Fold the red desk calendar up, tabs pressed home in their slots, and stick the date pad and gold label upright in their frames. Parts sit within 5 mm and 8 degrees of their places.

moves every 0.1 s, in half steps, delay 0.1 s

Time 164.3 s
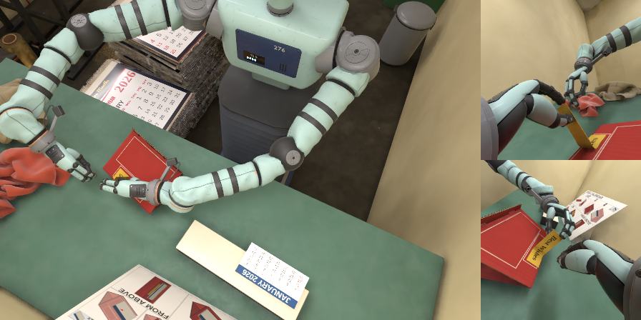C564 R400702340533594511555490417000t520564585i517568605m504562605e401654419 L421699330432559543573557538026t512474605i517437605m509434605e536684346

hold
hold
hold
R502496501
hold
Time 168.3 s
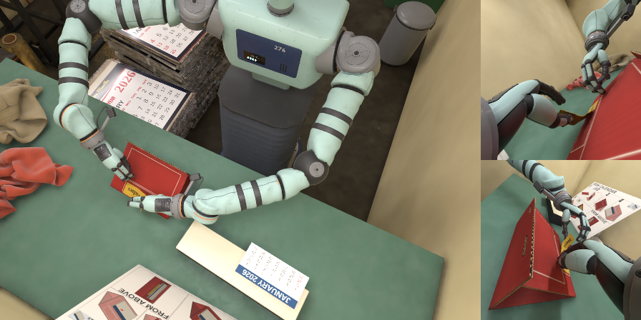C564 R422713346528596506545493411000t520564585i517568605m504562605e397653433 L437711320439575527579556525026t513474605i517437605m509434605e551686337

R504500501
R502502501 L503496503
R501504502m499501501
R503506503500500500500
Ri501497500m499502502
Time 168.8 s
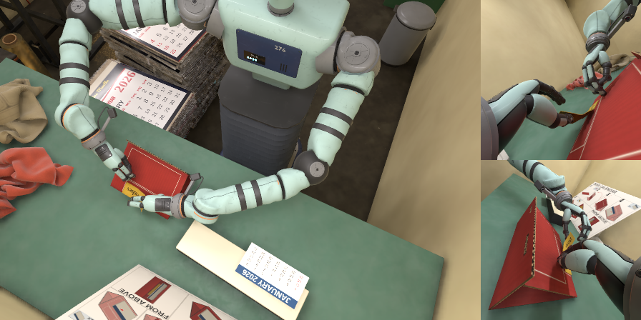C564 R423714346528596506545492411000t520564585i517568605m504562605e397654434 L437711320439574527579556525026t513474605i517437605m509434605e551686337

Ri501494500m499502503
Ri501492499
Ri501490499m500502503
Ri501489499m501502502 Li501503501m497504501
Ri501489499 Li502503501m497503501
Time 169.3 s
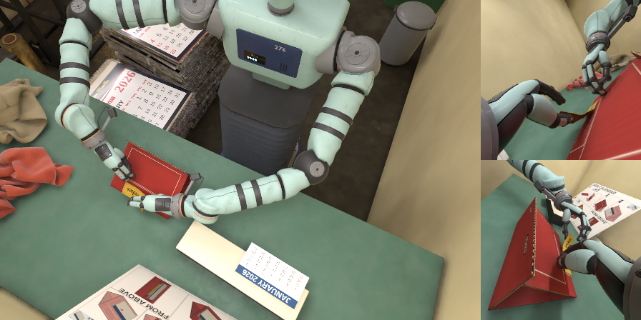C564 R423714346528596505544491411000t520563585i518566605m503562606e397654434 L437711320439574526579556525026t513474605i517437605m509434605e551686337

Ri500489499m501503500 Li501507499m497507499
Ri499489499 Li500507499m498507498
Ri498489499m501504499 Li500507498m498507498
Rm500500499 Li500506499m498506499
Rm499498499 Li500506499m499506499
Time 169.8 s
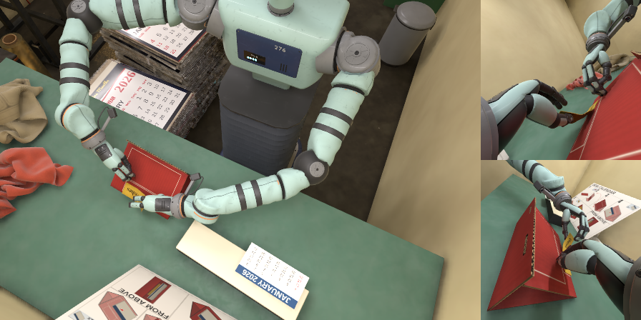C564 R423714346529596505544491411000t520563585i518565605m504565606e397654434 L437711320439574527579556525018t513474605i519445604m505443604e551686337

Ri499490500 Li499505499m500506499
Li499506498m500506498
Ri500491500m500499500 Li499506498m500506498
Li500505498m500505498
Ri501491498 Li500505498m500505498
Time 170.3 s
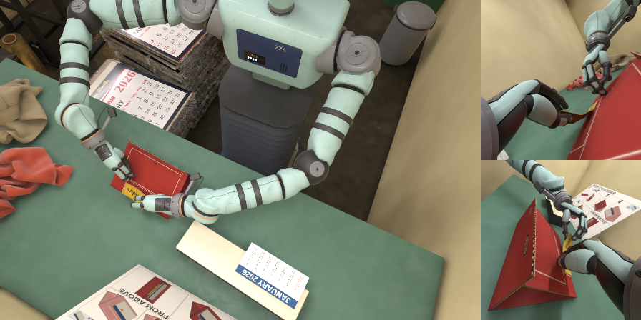C564 R423714346529596505544491411000t519562586i517565606m503563605e397654434 L437711320439574526579556525008t513474605i518455602m504452602e551686337

R503508503i501492498 Li500505499m500505498
Ri502493498 Li499504499m500505498
Ri501492498 Li499505498m500505498
Ri501492499 Lm501505498
Ri500492500 Lm501505498
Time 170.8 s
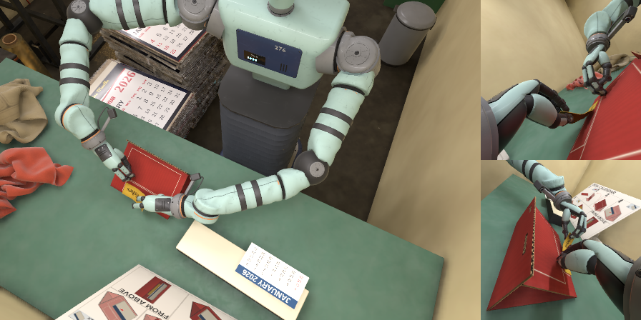C564 R423714346529596505544491411000t520563585i519565604m503562605e397654434 L437711320439574527579556525002t513475605i517462600m503459599e551686337

Ri499492501 Lm500505498
Ri499492501
Ri498492501 L501496502m500501499
Ri499492501 L495492503m500500499
L488488505498502501500m500499499
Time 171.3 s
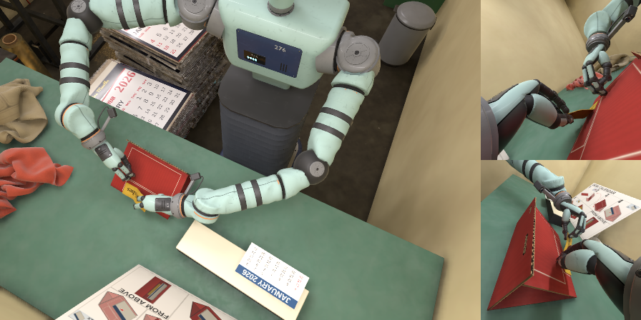C564 R423714346529596505544491411000t520563586i518566606m503562605e397654434 L437711320439574526579556525000t512475605i517464599m504463598e551686337

L486488506m500498499
Rt499504497i500491498 L486488504500502500500t500499500m500499500
Ri501495498 L489488501
Ri502497498 L492486500
Ri502496498 L496486499499498502500m500501501
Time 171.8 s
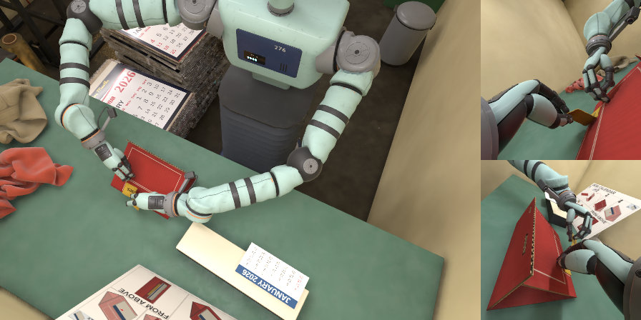C564 R423714346529596505544491411000t519563586i517566606m503562605e397654434 L433708321439574527579557523000t512475605i517464599m504462597e546685339

Ri502494498 L498488499501498502500
Ri501493500m500500501 L501488498
Rt499502497i499493501 L501488498
Ri498492502m500500501 L502492499
Rt499503497i497492501
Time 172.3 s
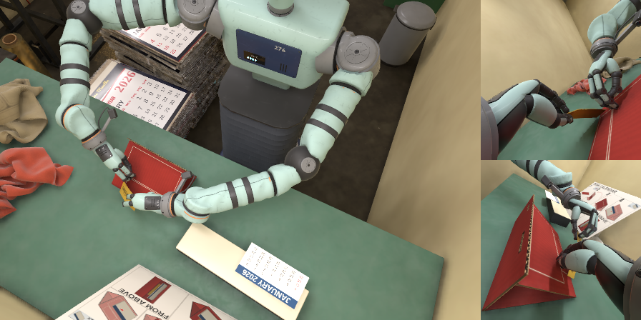C564 R423715346528596505544492411000t520563585i519566605m504562606e397654434 L432706320438574527579557524000t512475605i517464599m504462598e545683339

Ri498492501
Rm500500499
R502500501i500492499
R501490502t499504497i501494499
R499478502i502497499
R490468499500500500500i501498498
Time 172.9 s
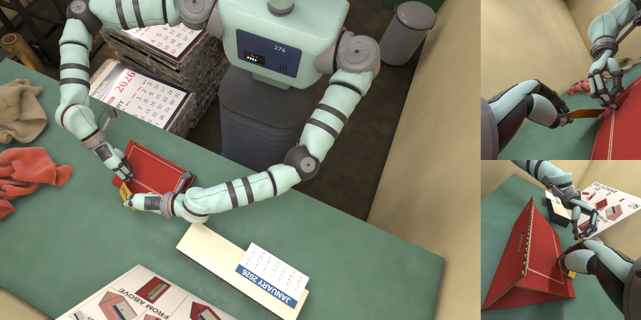C564 R423714346528596506545492411000t519562587i517565606m504562605e397654434 L432706320438574527579557524000t512475605i517464599m504463598e545683339

R478470497501502498500i500499499 L505494504
R466482494501506490500t499503497 L511494503503498503500
R462496488503510482500t499503497i500499500 L518496503509498505500
R464504487504510480500 L520496502511498505500
R470504489503510482500t500503497 L518494501509498505500
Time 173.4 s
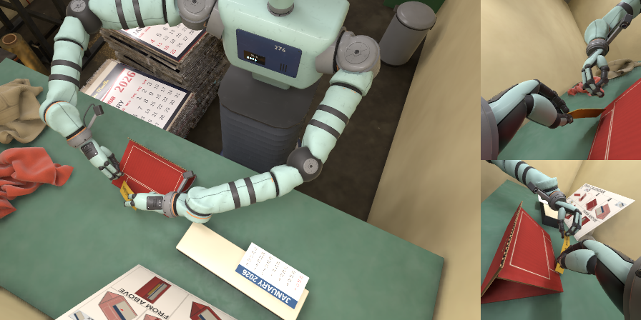C564 R415709344536593506540490409000t519564585i517567605m504562605e397654433 L433705320437572529577558527000t512475605i517464599m504463598e547685339

R485500493501506490500 L513494504
R498498499
hold
hold
hold
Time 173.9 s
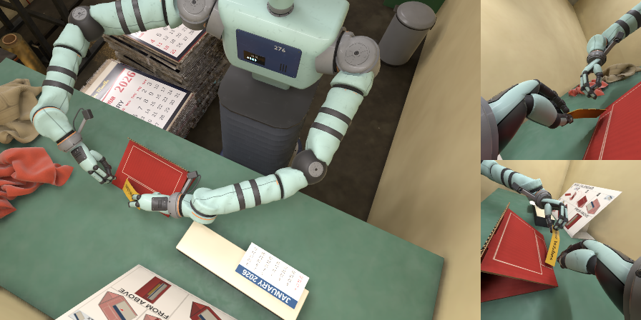C564 R411710343544590505535488407000t519564585i518568605m504562605e398657431 L435705320435569531576558529000t512475605i517464599m504463598e550686338

L505500504499502502500
L508504509499504504500
L510506509
L512508508
L515508507501502498500
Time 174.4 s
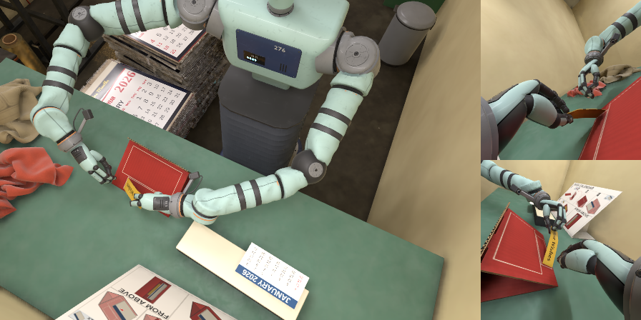C564 R411710343544590505535488407000t519564585i518568605m504562605e398657431 L436706321434568532575559528000t512475605i517464599m504463598e550688339

L515510505
L513510504498500499500
L513510506498500499500e507502498
L512510508499502498500
L512512508
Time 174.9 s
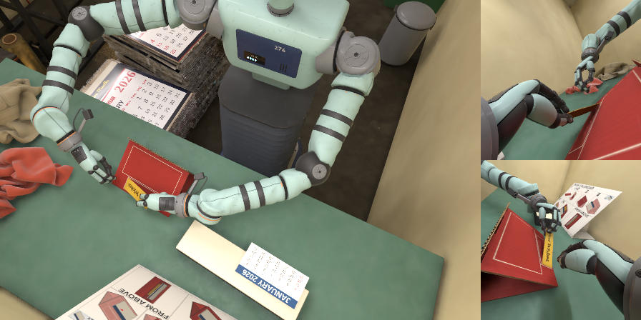C564 R411710343544590505535488407000t519564585i518568605m504562605e398657431 L439710322435569532576559527000t512475605i517464599m504463598e554690338

L512512508
L510510509
L506506506
hold
hold
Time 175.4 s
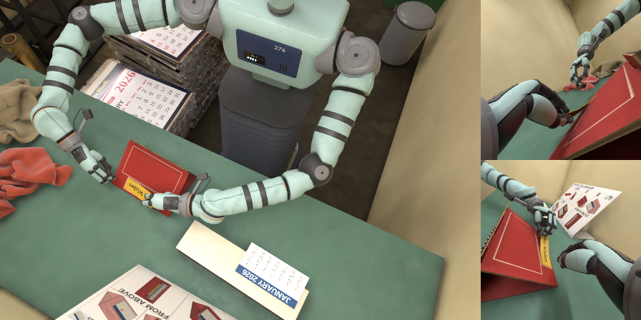C564 R411710343544590505535488407000t519564585i518568605m504562605e398657431 L441714324436570532577558526000t512475605i517464599m504463598e556692339

Rt499502498
R504498501
R518504495498498506500
R533512489498494514500
R539516487497494518500
R541516489497494516500
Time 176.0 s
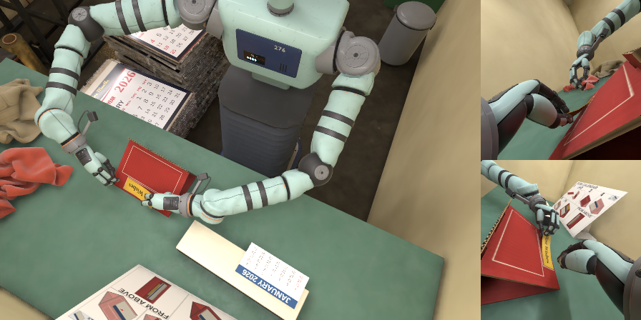C564 R414712341539592505538489408000t519564585i518568605m504562605e398657430 L441714324436570532577558526000t512475605i517464599m504463598e555692339

R533514495497494511500
R523514501498496508500
R513514504 L503496503
R508510507
R506504506
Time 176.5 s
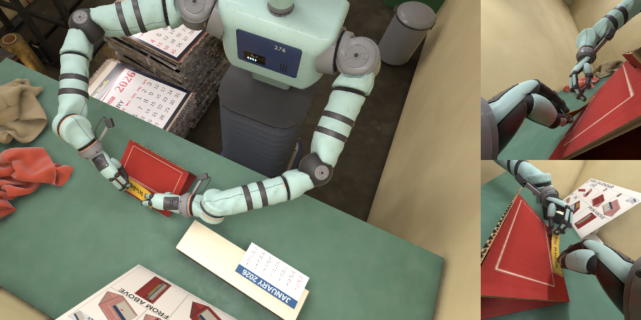C564 R421717340530595505542491410000t519564585i518568605m504562605e398658428 L441714324436570532577558526000t512475605i517464599m504463598e555692339

R505502506
R503502503
R501502502m500499501 Lm500500499
R501504502
Rm500498502 Lm500501498
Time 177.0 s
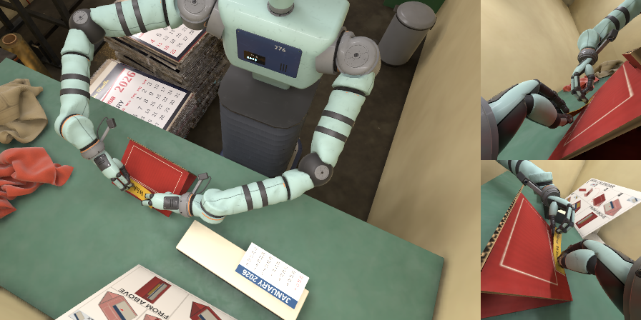C564 R421718340530595504542491410000t519564585i518568605m504563605e398658429 L441714324436570532577558526000t512475605i517464599m504462598e556692339

R503504503 Lm500501499
Rm499498502 Lm500501500
R503500503m499498501 Lm500501501
R501494502m499498500
R496480501m500499498
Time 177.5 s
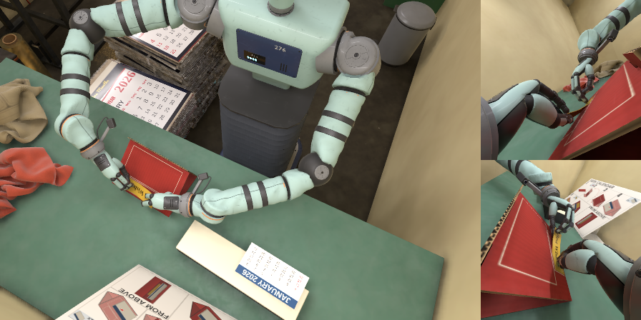C564 R421718340530595504542490410000t519564585i518568605m503562607e398658429 L441714324436570532577558526000t512475605i517464599m503463597e555692339

R488464498499498502500m500499497
R482456499493490508500t500502498m501501499
R477456499487478515500
R484464504481466521500m500502501 Lm500500499
R494472506475456528500
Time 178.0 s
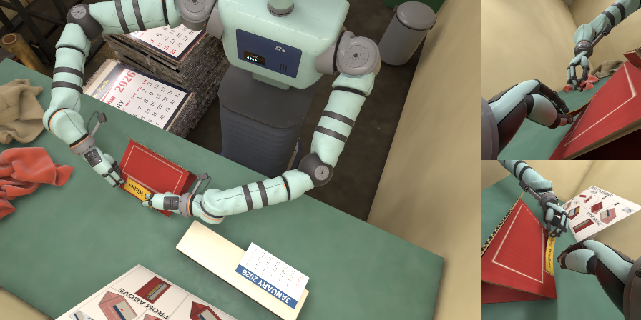C564 R417710340524597502550489414000t519564585i518568605m503561605e398654429 L441714324436570532577558526000t512475605i517464599m503463598e556692339

R497478510472452531500
R497478510472452531500
R499478510472452529500
R497480510471452527500
R497482511471452527500
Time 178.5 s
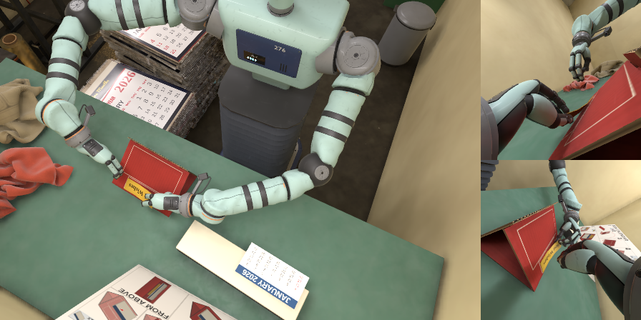C564 R414705341500598481585489448000t519564585i518568605m503562605e397652432 L441714324436570532577558526000t512475605i517464599m504463597e556692339

R495484511471450527500
R495484509471450527500
R495488511469452526500
R495490511469452526500
R493492510469450526500
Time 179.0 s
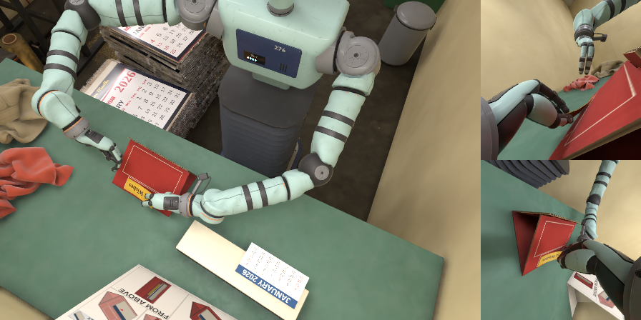C564 R411701343493585448600507498000t519564585i518568605m503562605e397651436 L441714324436570532577558526000t512475605i517464599m504463597e556692339

R493492510468450524500
R493494510468452522500
R493496508473458521500
R496498505478468516500
R499498504487482509500
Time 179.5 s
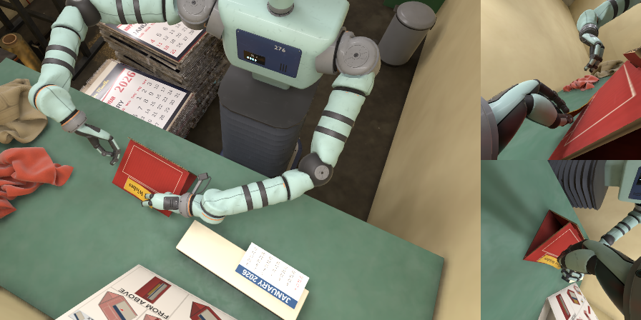C564 R409699344503568427590530532000t519564585i518568605m503562605e396652439 L441714324436570532577558526000t512475605i517464599m504463597e556692339

hold
hold
hold
Li500493503m499494504
hold
Li500494503m499494503
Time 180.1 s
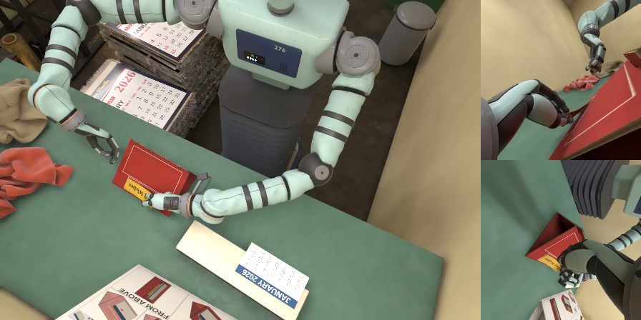C564 R409699345507564423586535537000t519564585i518568605m503562605e396652440 L441714324436570532577558526000t512475605i517462599m503462598e556692339

Li500494502m500495502
Li500494502m500495502
Li500495502m500495502
Li500495501m501495501
Li500495501m501495501
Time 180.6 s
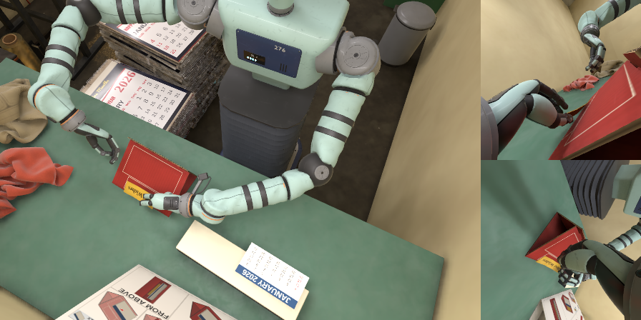C564 R409699345507564423586535537000t519564585i518568605m503562605e396652440 L441714324436570532577558526009t512474605i517452604m502453603e556692339

Lm501495501
Li500495501m500495501
Li501495500m500495501
Li501495500m500494501
R502496501498496501500t499488509i500492500m500498500 Li500495500m500494501
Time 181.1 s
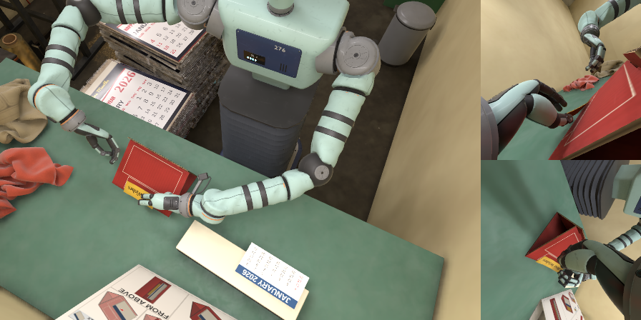C564 R409699345507564423586535537000t519564585i518568605m503562605e396652440 L441714324436570532577558526017t512474605i517445605m503445604e556692339

R499502504489484507500t495458519i500496500m500502500e501498498 Li500494501m500494501
R494508506481472515500t495457518 L502494501499502498500i500494501m500495501
R489508509473464519500t495466510 L494486500495504494500i500495500m500495500
R487510509471462520500t497481503 L485478500495508490500
R489510509471460519500t498490501 L482474499493508488500i500498500
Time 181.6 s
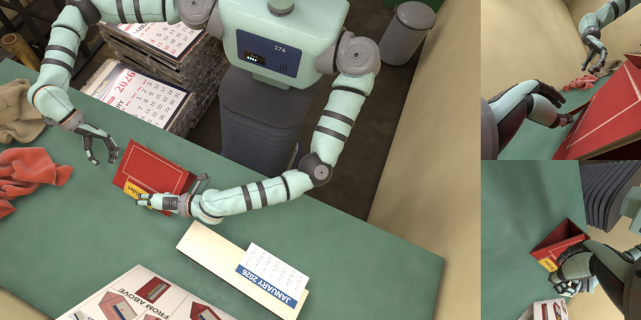C564 R407701345517554418574548547027t515524604i518564605m503564605e396652440 L440713324438572532579557524025t512474605i517436605m503436605e554690338

R489512507473460519500t497495500 L482474499493508489500
R490510505473460519500t499498500 L480476502495508490500
R493510504471458519500 L480478502495508490500
R494510505471458519500t501499500 L480478504492506493500
R493510502471460519500 L483476509491504495500
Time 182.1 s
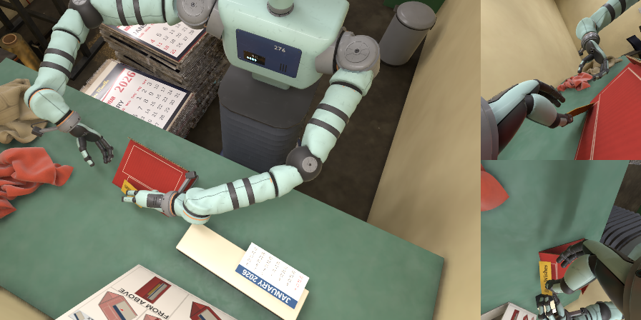C564 R404704347541536417544573553037t512515605i518564605m503564605e396655441 L434708323449580533586549515027t512474605i517434605m503435605e544680338

R493510502472460517500 L488474513490504499500
R496510501470460516500 L492472512487502502500
R498510499470458516500 L498470514484500504500
R501510498470458516500 L506472516484500506500
R501508498470460516500 L509472517485502508500
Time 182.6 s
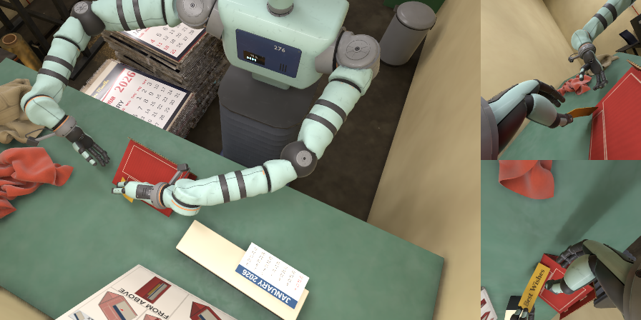C564 R403708347568523430512590541037t513514605i518564605m503564605e397660437 L430702326450583525587549507027t512474605i517434605m503435605e542675337

R501508496471460514500 L511472518485502508500
R501508496471458514500 L511472520483500509500
R503510497471460514500 L513474521484500510500e520478483
R503508497472464510500 L515476521485500508500
R503504497476470510500 L513476521485500508500
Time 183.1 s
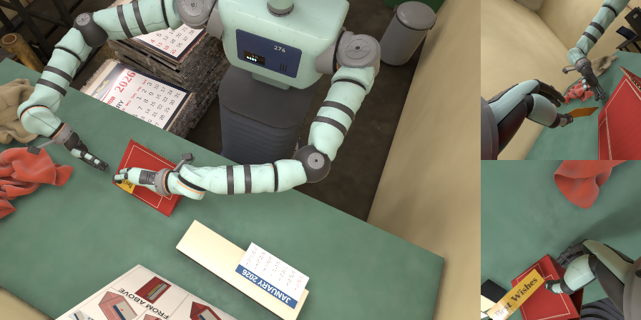C564 R403711347588517455488598513037t513514605i518564605m503564605e398664431 L432696330444582512582557498027t512474605i517434605m503435605e548670332

R505500497486482506500 L509484513492502506500
L506492508
hold
hold
Li500506500m500504500
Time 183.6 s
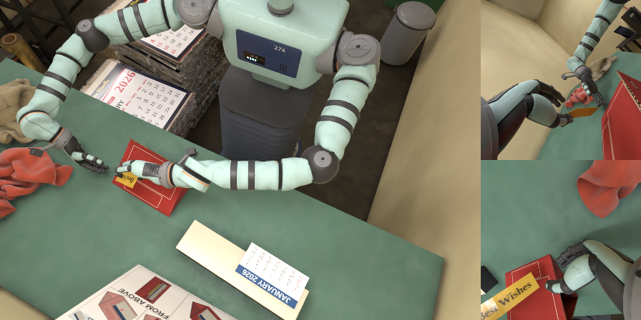C564 R403712346593516467483599500037t513514605i518564605m503564605e399665428 L433693332441580507580559494027t512474605i517434605m503435605e551666330

Li502503501m499503501
Li502507499m500507498
Li501507499m500507498
Li500507499m500507498
Li499507499m500505499
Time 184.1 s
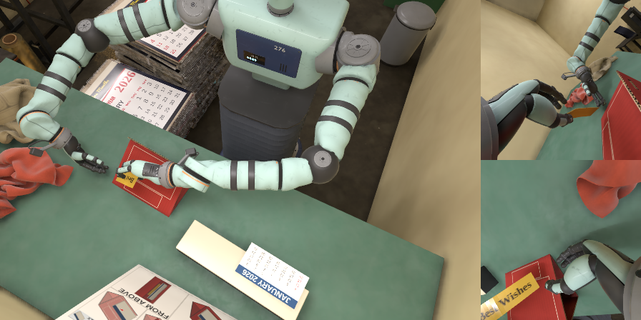C564 R403712346593516467483599500037t513514605i518564605m503564605e399665428 L433693332441580507580559494019t512474605i519443605m503443604e551666330

Li499507498m500505499
Li499507498m500505499
Li500506498m500505499
Li500505499m501505499
Li500505498m501505498
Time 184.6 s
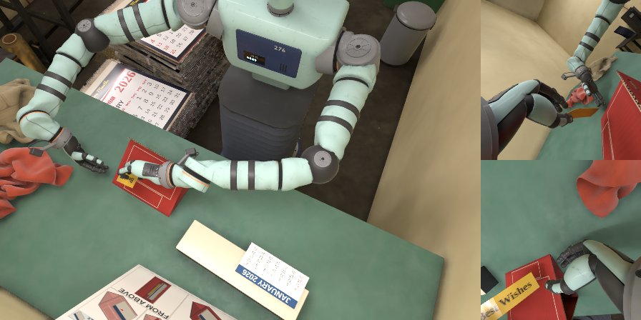C564 R403712346593516467483599500037t513514605i518564605m503564605e399665428 L433693332441580507580559494010t512474605i518452603m503450602e551666330

Li499505498m500505498
Rt499495500i500494500m500493500 Li499505498m500505498
Rt497484499i501492501m500489500 Li499504499m500505499
Rt497485500i501492501m500489500 Li500504499m500505498
Ri500490500 Li500504499m500505498
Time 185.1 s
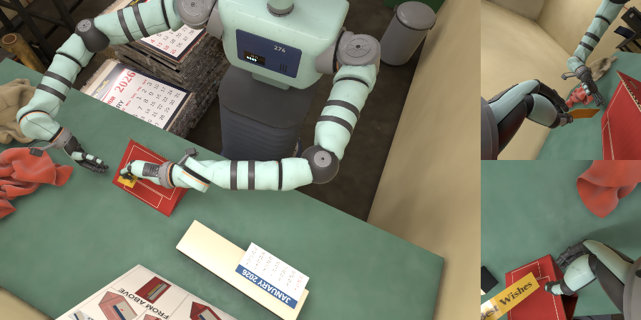C564 R403712346593516467483599500038t512509605i518560605m503559605e399665428 L433693332441580507580559494003t512474605i517460600m504457600e551666330

Ri499488499
Ri499487497
hold
hold
hold
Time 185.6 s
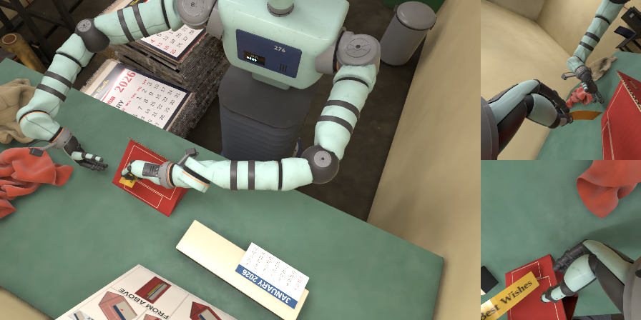C564 R403712346593516467483599500037t510498605i517543604m503552605e399665428 L433693332441580507580559494000t512474605i517463599m504462598e551666330

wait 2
R503498503502500501500 L504498501
R508500507511504499500 L507500492506498500500
R514502510520508496500 L509504484515500500500
R513502512525510495500 L510504480516500501500
R513502512526510495500 L511506478516500501500
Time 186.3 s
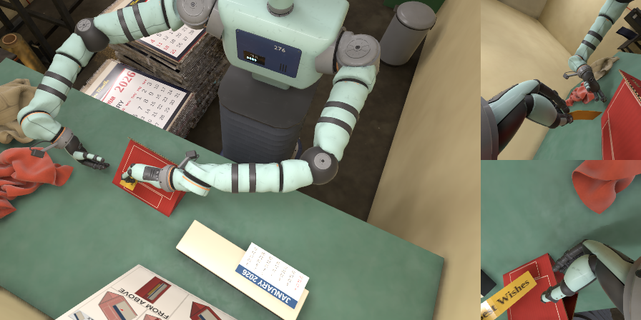C564 R405713347592517465485599508036t510498605i517542603m503552605e399665428 L434694330441580511580559497000t512474605i517463599m504462598e551670331

R514502510526510495500 L510508480517500499500
R514502510525510495500 L512508483519500499500
R515502513525510495500 L512508481516500501500
R515502513526510495500 L512510481516500501500
R514502510526510495500 L512512481519500499500
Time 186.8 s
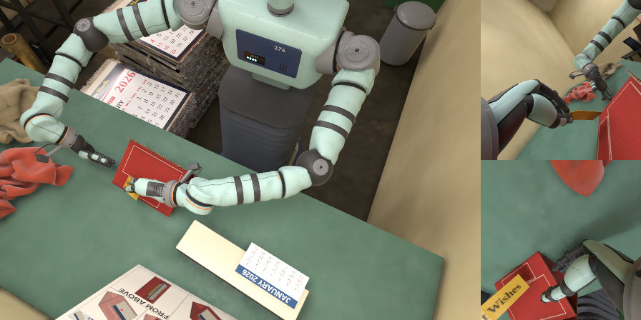C564 R407715350589522461492594533036t510498605i517542603m503552605e399664427 L436697324441577525581559507000t512474605i517463599m504462598e551678334

R514502510525512495500 L512512483519500499500
R514502510525510495500 L511514485516500501500
R515502513526510495500 L512514483516500501500
R515502513526510495500 L513514483516500501500
R514500510525510495500 L513512485515498500500
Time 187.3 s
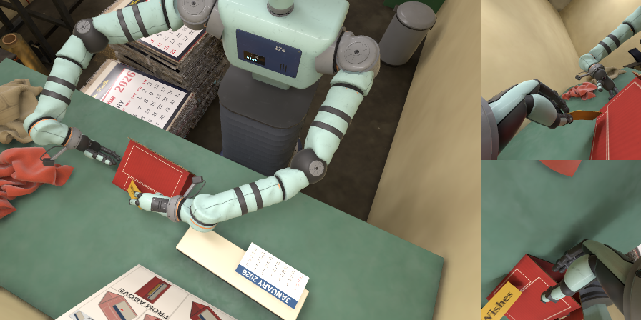C564 R410717353586528458501583556036t510498605i517542603m503552605e399663426 L439701319442572538581557516000t512474605i517463599m504462598e548682337

R514502510525510495500 L509506492509498498500
R514502510523510494500
R508500507513506498500 L503496503500500500500
hold
R503496503
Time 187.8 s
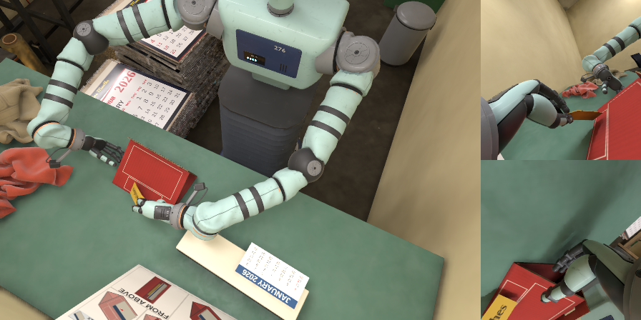C564 R413718355584533457510570571036t510498605i517542603m503552605e400663424 L440703317442569543581555521000t512474605i517463599m504462598e547683338

hold
R506496500501500498500
R515498492505502497500
R524498482509504497500
R526498476512504495500
R523498478514506494500
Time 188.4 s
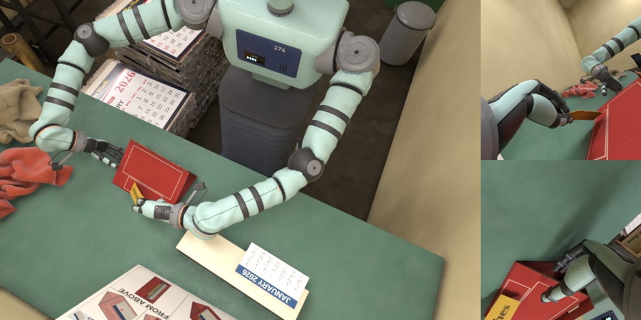C564 R415718353584533457512567574036t510498605i517542603m503552605e401664421 L440703317442569543581555521000t512474605i517463599m504462598e547683338

R522500482515506492500
R522500482515506492500
R518498481514506494500
R516498482512506493500
R515500484510504495500
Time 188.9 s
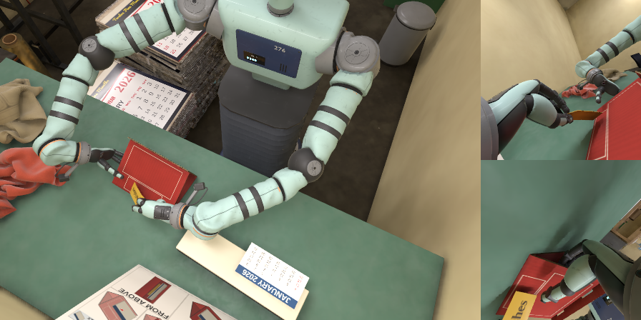C564 R420719347584533457520554581036t510498605i517542603m503552605e405667412 L440703317442569543581555521000t512474605i517463599m504462598e547683338

R515500486510504495500
R512498489507504496500
R509498492504502499500
R507496496
hold
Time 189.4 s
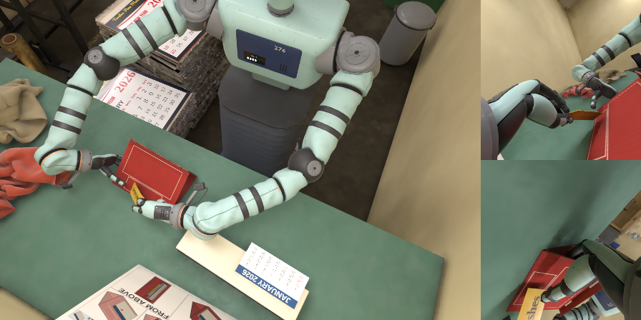C564 R422720343584533457525546585036t510498605i517542603m503552605e409669405 L440703317442569543581555521000t512474605i517463599m504462598e547683338

hold
R503496503
L503496503
L499500510501498504500
R506496502 L493502517500498506500
L491502516499498504500
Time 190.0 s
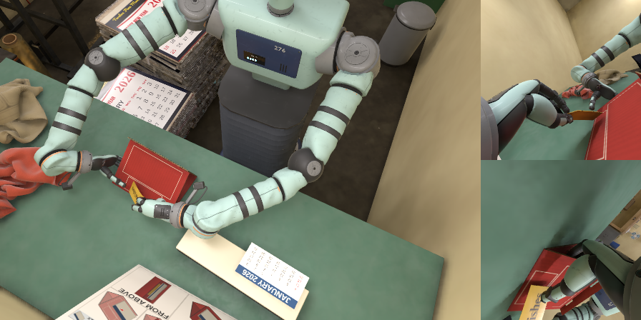C564 R423720342584533457525546585036t510498605i517542603m503552605e409669405 L439704318440568542580557522000t512474605i517463599m504462598e547684338

L492502514499498504500
L492502514501498502500
L494502513501498502500
L502504509
L510506507498502499500
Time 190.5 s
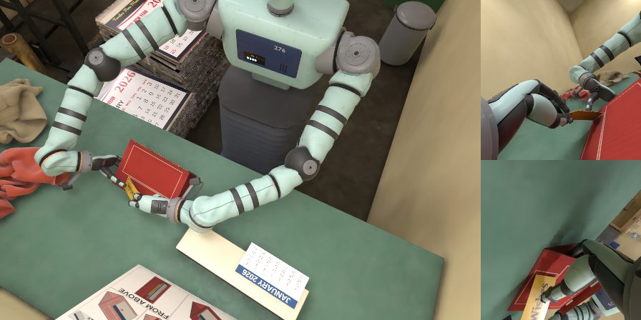C564 R423720342584533457525546585036t510498605i517542603m503552605e409669405 L436705321438566542578559523000t512474605i517463599m504462598e546687340

L515508505499502498500
L515510505499502496500
L515510505497504495500
L515510507497504495500
L512510508497502497500
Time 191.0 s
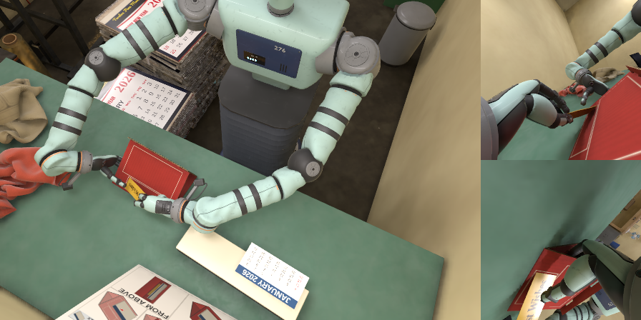C564 R423720342584533457525546585036t510498605i517542603m503552605e409669405 L439709322441569542580556520000t512474605i517463599m504462598e548688340

L512510508497502497500e503498497
L512510508499502498500
L510508509499502498500
L506504506499502498500
L505500504
